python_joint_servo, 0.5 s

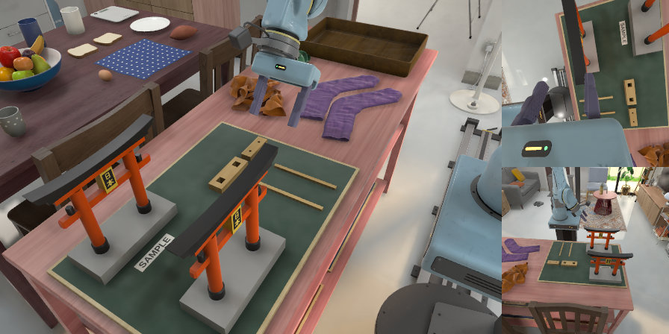R joints -23 21 -2 101 32 62 66, 506 296 325, 0 63 -78, 100 0 0, 60. Torso joints 539. Base. Camera 232 748 660, 41 -63 -66, -85 -52 -3
arm.servo_j([-0.397, 0.375, -0.030, 1.758, 0.550, 1.079, 1.155])
arm.gripper.move(0.060)
torso.move(0.539)
base.move(0.000, 0.000, 0.000)

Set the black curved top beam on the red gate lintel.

finish()
